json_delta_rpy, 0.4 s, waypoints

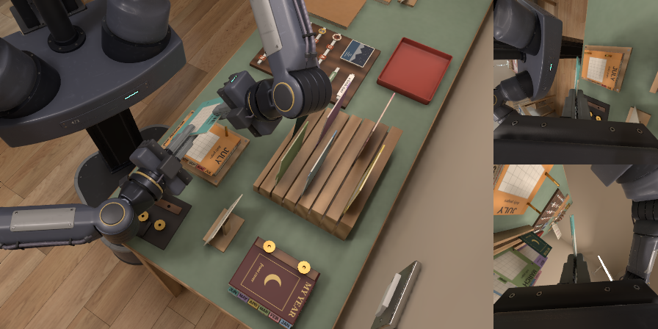R 389 108 989, -41 91 0, -65 -29 70, 3. L 410 171 1033, -64 -28 -71, 65 29 -70, 2. Base. Camera 827 -42 1654, -41 26 -87, 56 83 -1

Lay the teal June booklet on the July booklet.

{"right": {"position": {"x": -0.3, "y": -0.1, "z": 0.3}, "rotation": {"roll": 0.0, "pitch": 0.1, "yaw": 0.0}, "grip": 0.00}, "left": {"position": {"x": 1.0, "y": 0.0, "z": -0.5}, "grip": 0.16}}
